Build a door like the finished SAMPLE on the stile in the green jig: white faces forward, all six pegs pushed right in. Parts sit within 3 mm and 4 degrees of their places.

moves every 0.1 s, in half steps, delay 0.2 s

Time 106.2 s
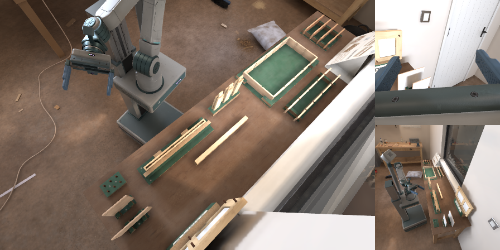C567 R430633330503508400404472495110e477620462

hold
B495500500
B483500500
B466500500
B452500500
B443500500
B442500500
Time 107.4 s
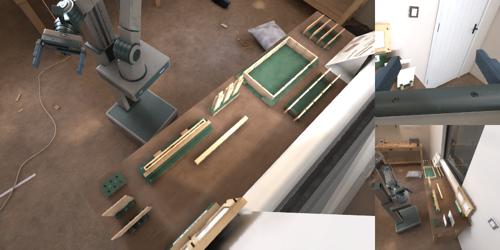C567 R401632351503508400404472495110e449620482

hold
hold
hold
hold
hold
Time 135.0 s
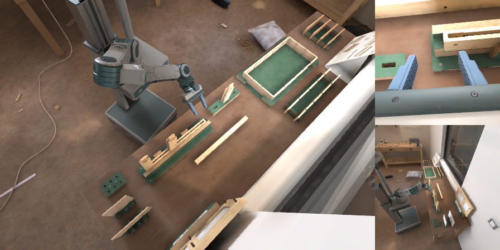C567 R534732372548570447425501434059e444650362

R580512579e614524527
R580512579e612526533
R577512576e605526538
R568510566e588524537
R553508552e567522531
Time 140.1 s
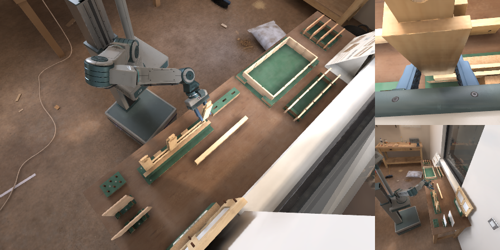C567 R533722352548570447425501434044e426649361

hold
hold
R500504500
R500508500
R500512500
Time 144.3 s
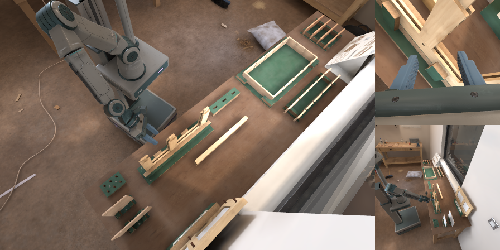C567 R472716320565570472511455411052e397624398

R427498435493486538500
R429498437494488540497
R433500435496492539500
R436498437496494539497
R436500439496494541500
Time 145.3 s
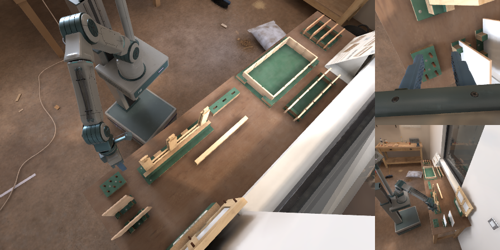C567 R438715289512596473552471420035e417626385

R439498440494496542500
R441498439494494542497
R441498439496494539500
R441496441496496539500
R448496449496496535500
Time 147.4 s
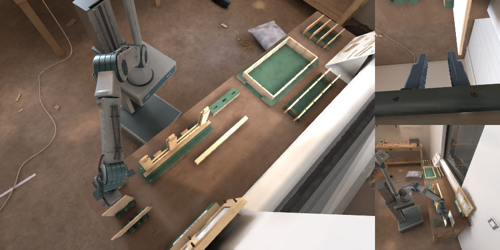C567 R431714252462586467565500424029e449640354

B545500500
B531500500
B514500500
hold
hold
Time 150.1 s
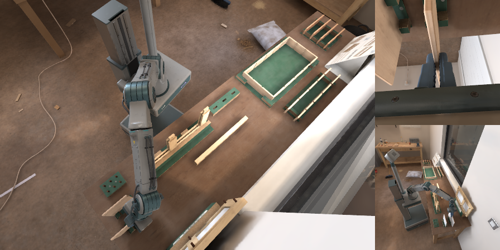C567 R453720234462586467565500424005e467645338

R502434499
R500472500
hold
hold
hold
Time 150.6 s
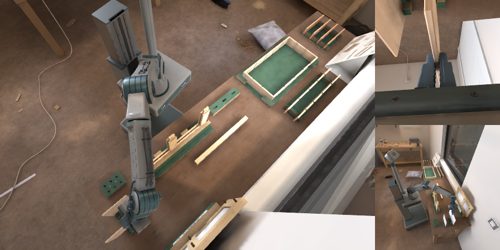C567 R453707234462587467565500424005e466643340

R517486526
R534472552
R548456577
R551454587500500500500
R554456590
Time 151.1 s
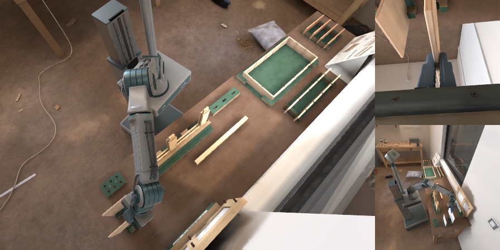C567 R459702243462586467566500425005e468634347

R557454591
R557452591
R554452590
R557452591
R557454591
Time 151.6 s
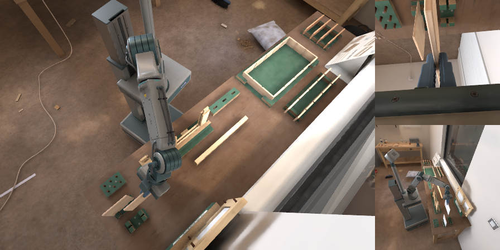C567 R472691265462586466566500425005e472620367

R557454591
R556454589
R556452589
R556452589
R555452592
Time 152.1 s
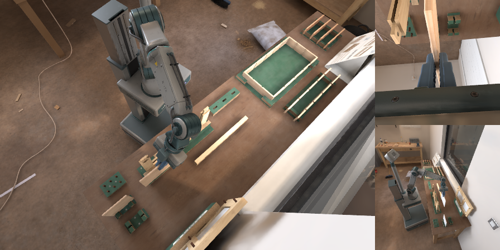C567 R486680288461586466566500425005e474612386

R557454591
R557454591
R556454589
R555456592
R553460594
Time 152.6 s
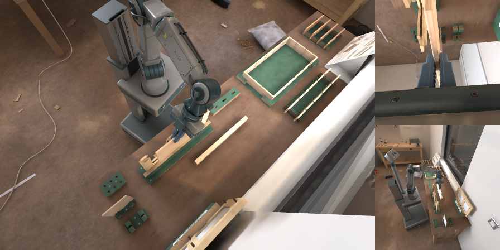C567 R499668310461586466566500425005e472609402

R548470596
R540484592500500500500
R530504572
R520518550
R510518524
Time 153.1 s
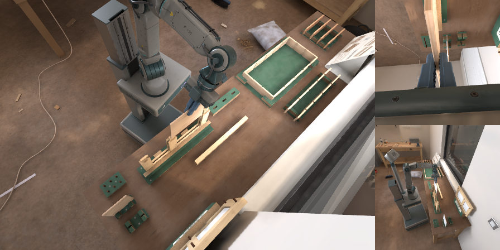C567 R510662333461585466566500425005e469608413

hold
hold
hold
R499504498
R501510497502498499500
R501518497
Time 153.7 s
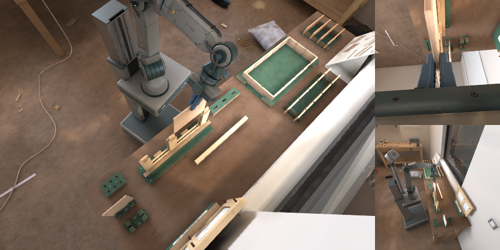C567 R511665336461586466566501425005e469608414

R500524500
R500532500
R500538500
R500534500
R500530500
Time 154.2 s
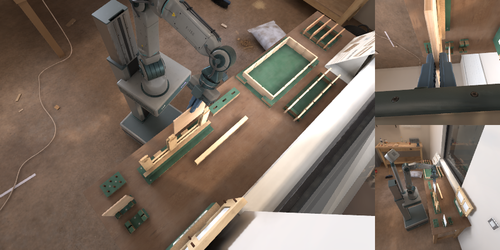C567 R511671336461586467567501425005e469608413

R500542500
R500564500
R500586500
R501598502
R501602502
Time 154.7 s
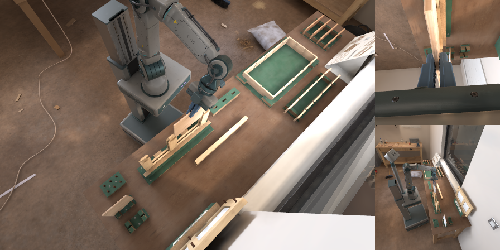C567 R511683335461586467566501425005e471608411

R501594502500500500500
R500570500
R500546500
R500528500
R499520503
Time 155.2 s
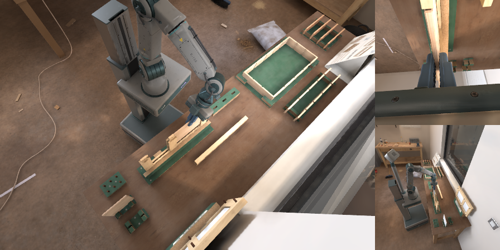C567 R511705336461586466566501425005e476609402

R498512501
hold
hold
R500504500500500500520
hold
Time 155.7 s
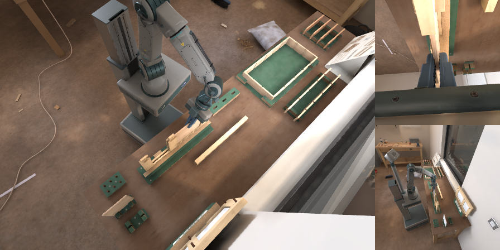C567 R511708336461586466566501425005e476609401

hold
hold
hold
hold
R497466499
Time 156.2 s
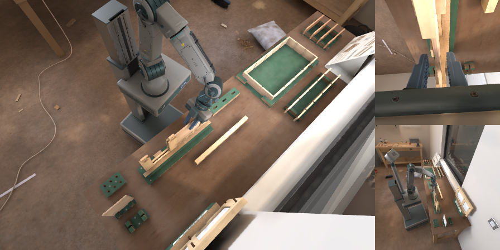C567 R511709336461586466566500425025e477609401

R494434494
R477418476
R456430455
R437454434
R426478425
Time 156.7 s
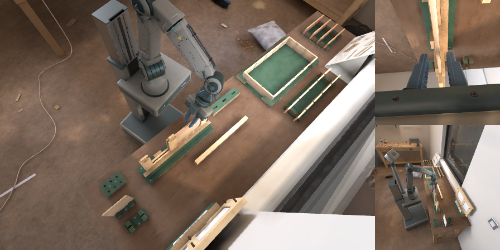C567 R508697333461586466566500425025e472608407

R421492418498500501500
R419496419
R419494419497500499500
R419496419
R421498416
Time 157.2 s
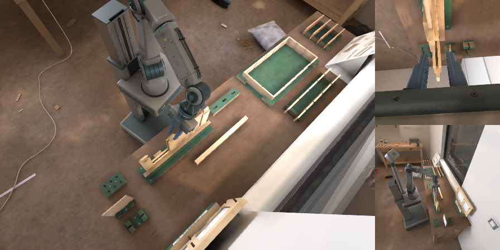C567 R490692314462586466566500425025e471608403

R421500418498500501500
R419504419e487510447
R419508419497500499500
R419514419
R424520419497500499500
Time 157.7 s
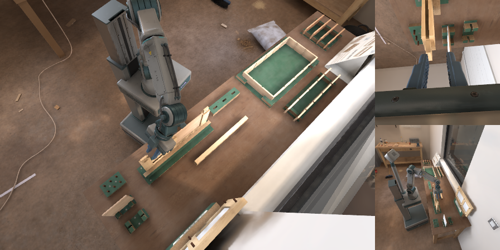C567 R470692293462586466566499425025e469611391

R424528421
R423534424
R426542425
R429550428497500499503
R431556430
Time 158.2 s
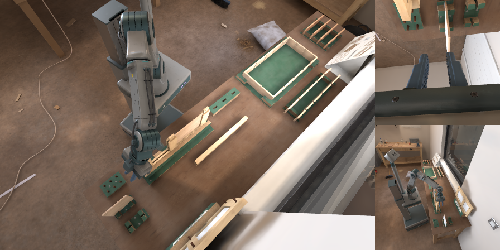C567 R450699273463586466566498425025e465617373

R434558433
R443550441
R456540453
R474522473
hold
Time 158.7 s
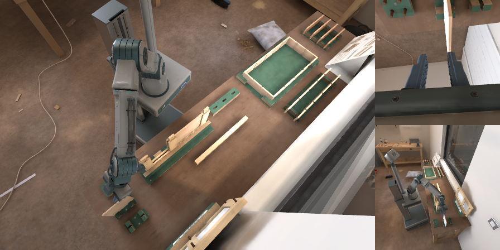C567 R434712257464587465565497424028e459627357

R500500500498500501500
hold
hold
R516520484
R529540474497500499500
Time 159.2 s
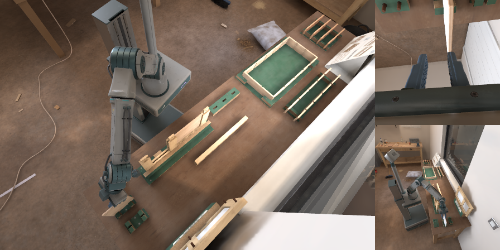C567 R432714254464586464565496425028e458628356

R527556474
R511552490
R502534499
hold
hold
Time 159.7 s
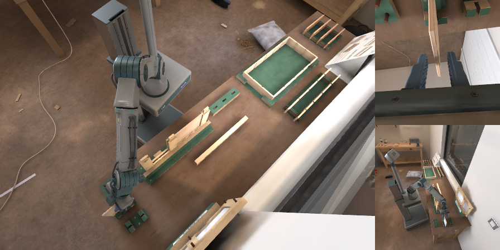C567 R436724251465586464565495425028e461633349

R500498500500500500471
hold
hold
hold
hold
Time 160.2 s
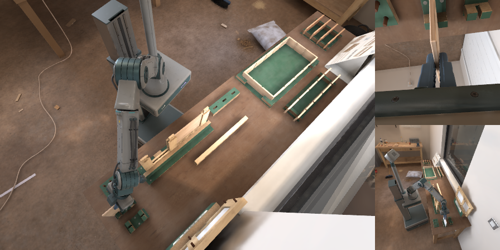C567 R436725250464586464565495425005e461633349

hold
R500474500
R500446500
R500414500
R501408502
R500434500
R500472500
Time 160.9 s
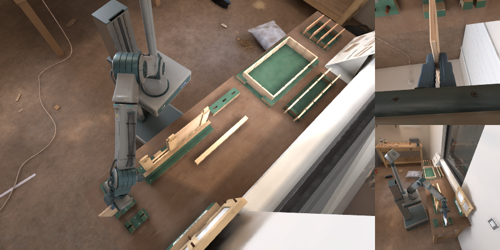C567 R436711250465586463565495425005e460629354

hold
hold
hold
R516478516
R532456534501500502500
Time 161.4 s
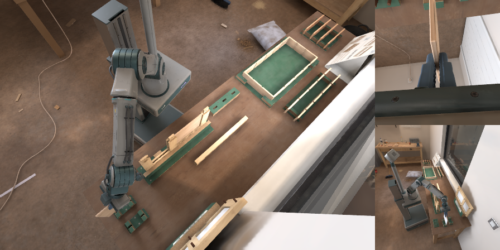C567 R436707250465586464565495425005e460628355

R548432550501500502500
R553428554503500501500
R553424554
R554424558503500501500
R554422558
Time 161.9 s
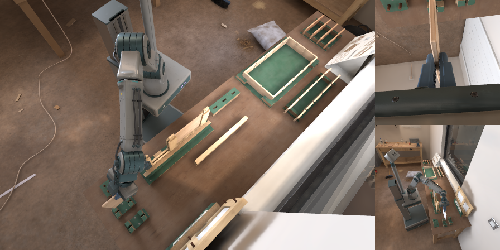C567 R447692261464586464566496425005e464620367

R556424558503500501500
R554426558503500501500
R555428560503500501500
R555432566503500501500
R555440573
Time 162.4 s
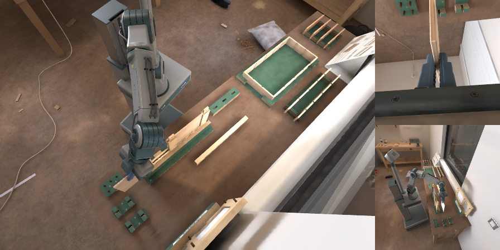C567 R460674276462586465566498425005e468613383

R555454581
R553468586
R549478587
R543488581
R533504563
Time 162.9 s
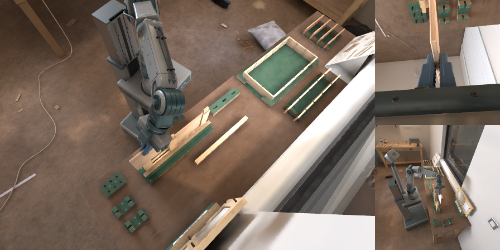C567 R473663296462586465566499425005e469609400

R522520541
R509518520
hold
hold
hold
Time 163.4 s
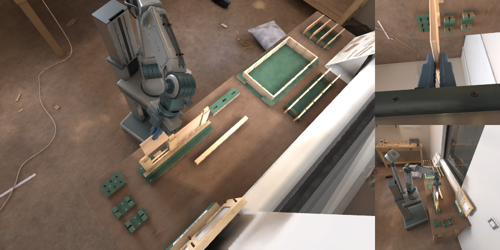C567 R478665306462586466566500425005e469608408

R500500500501500502500
hold
hold
R500504500
R501510502
R501518502
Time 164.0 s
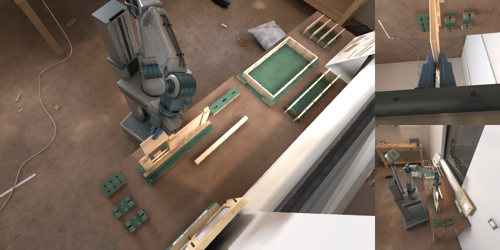C567 R478665306461586466566500425005e469608408

R500522500
R500532500
R500538500
R500536500
R500530500
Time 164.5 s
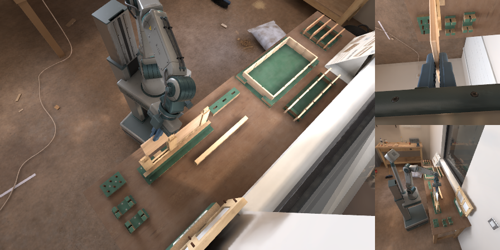C567 R478671306461586466566500425005e469608407

R500544500
R500564500
R500586500
R500598500
R500602500
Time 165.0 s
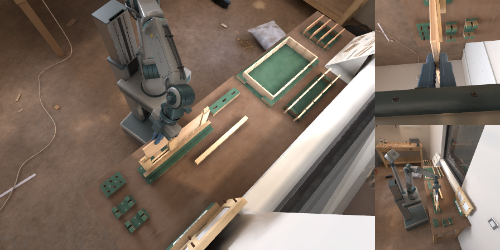C567 R478683306461586466566500425005e469608404

R500594500
R499572503
R501548502
R500528500
R500520500
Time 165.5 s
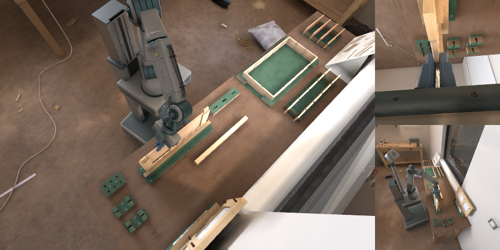C567 R478705307461586466566500425005e471610395

R500512500
hold
hold
R500504500500500500521
hold
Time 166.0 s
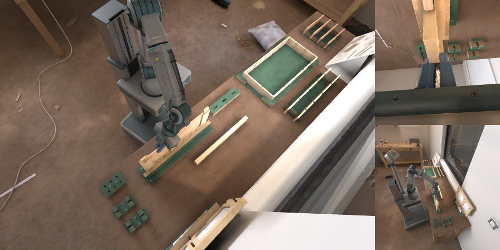C567 R478708307461586466566500425005e472610394

hold
hold
hold
hold
R499466498
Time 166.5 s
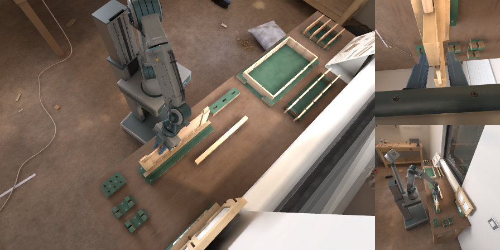C567 R478709307461586466566500425026e472610394

R503432495
R526422483503502503500
R555442470509506508500
R584476454512510511500e528524411
R596502452513510513500
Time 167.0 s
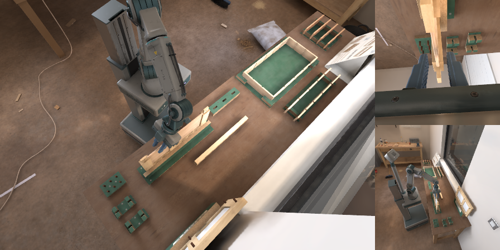C567 R481697305460586467565502424026e472610394

R601520461512510511500
R607530474509508510500
R605540500505506509500
R600548524500502506505
R589554547497500505500
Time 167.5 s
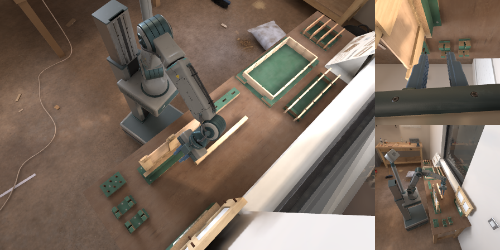C567 R506699296450584479558515420026e485620371

R580556560494498502505
R573558569492496501500
R566558575491494499503
R562560581491494499500
R558560582491494499503
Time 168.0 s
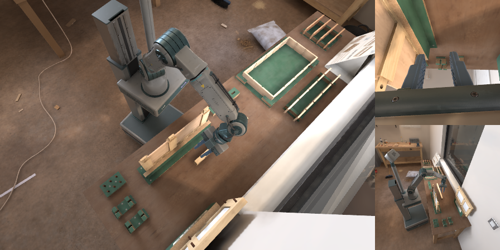C567 R526713309447581475559514420038e496624371

R556558583491494497500
R556558583489494497503
R554558583489494497500
R556558583491492499500e549522509
R549548573493494498500
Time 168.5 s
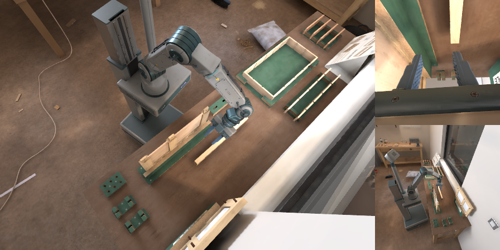C567 R540727330450579465563506422044e507626375

R537540557493496498500
R521524533
R509510514500498500503
R500500500
hold
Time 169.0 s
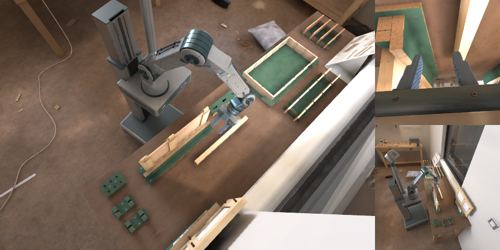C567 R550737344452578458566500425044e515630377

hold
hold
hold
R517510482
R534520462
R543532450
